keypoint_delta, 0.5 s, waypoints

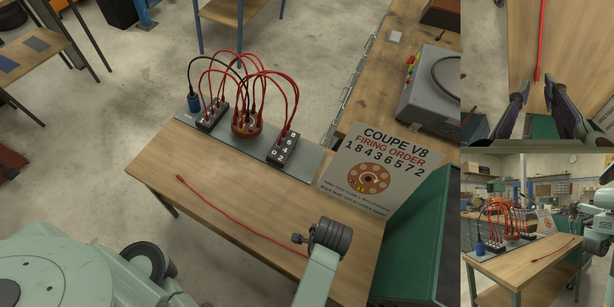R 264 767 77, 18 98 -7, 36 0 93, 27. Base. Camera 851, -1 86 51, 100 1 0

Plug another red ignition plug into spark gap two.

R502561502496500495504500491 B500500500
